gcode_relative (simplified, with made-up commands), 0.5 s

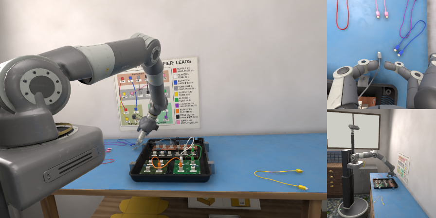R 672 241 46, -16 51 -84, 89 44 10, 12, tips 0 -19 158, 30 124 157, 0 16 160, -30 125 157. Base. Camera -128 -424 437, 85 50 -19, 49 -87 -8

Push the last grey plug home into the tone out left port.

G91 G1 X-9.8 Y14.5 Z-24.0 A-16.9 B-0.6 C-1.5 S11.9
